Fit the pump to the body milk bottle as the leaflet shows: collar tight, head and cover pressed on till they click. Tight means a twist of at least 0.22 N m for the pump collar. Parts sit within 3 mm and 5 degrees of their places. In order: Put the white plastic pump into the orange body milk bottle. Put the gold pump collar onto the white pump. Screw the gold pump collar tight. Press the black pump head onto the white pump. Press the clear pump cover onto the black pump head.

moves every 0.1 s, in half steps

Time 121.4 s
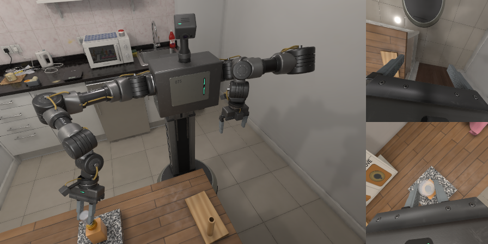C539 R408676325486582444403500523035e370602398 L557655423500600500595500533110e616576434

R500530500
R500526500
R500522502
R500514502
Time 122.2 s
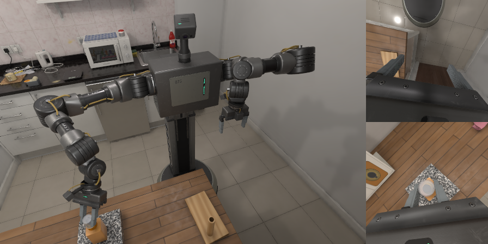C539 R408683324486582444403500523035e371605397 L557655423500600500595500533110e616576434

hold
hold
hold
R500504500
R500510500
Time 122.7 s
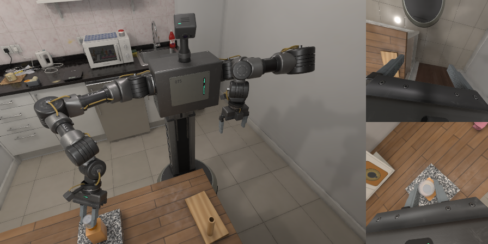C539 R408684324486582444403500523035e370606397 L557655423500600500595500533110e616576434

R500514500
R500516500
R500518500
hold
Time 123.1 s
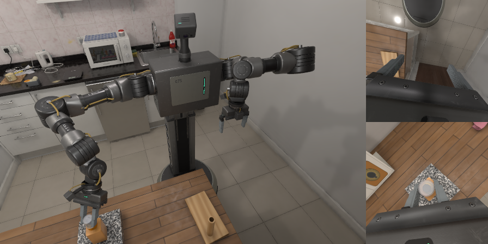C539 R408684325486581444403499523035e371606397 L557655423500600500595500533110e616576434

R500510500502500498500
R498502500
hold
R500500500
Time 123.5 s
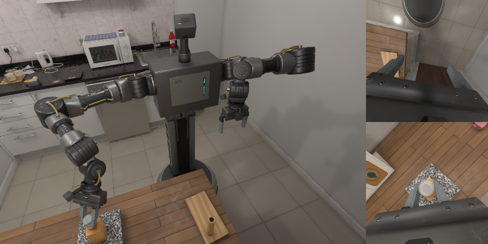C539 R408684324486582444403500523035e370606397 L557656423500600500595500533110e616576434

hold
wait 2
R500500500500500500514
R500500500500500500506
hold
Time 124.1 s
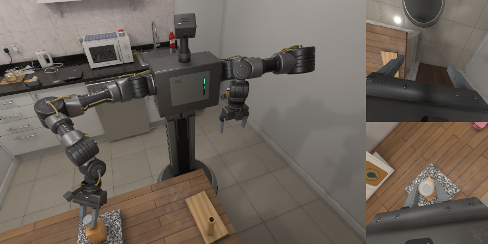C539 R408684324486582444403500523044e370606397 L557655423500600500594500533110e616576434

hold
hold
hold
R502486500500500500524
